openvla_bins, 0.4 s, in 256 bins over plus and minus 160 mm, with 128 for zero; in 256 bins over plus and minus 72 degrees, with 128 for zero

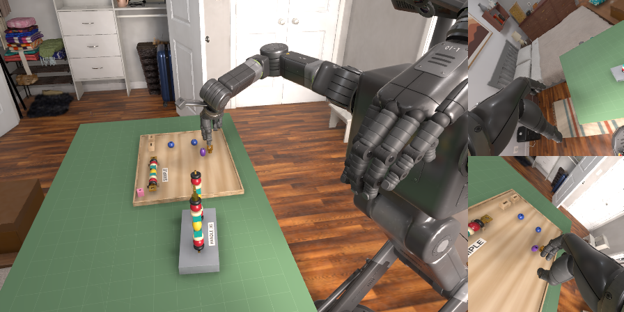R -89 -58 1150, 0 86 50, -21 -49 85, 24, tips 15 27 125, 24 67 126, 6 66 126, -10 40 66, -21 39 60. L 181 9 386, 1 86 51, 90 -22 36, 96, tips 15 12 123, 21 -106 124, 4 -106 125, -13 -107 122, -28 -104 102. Base. Camera 643, 0 -86 -51

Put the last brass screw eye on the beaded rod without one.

128 124 190 128 146 138 64 128 128 128 128 128 128 128 128 128 128 128 128 128 128 128 128 128 128 128 128 128 255 128 128 128 128 128 128 128 128 128 128 128 128 128 128 128 128 128 128
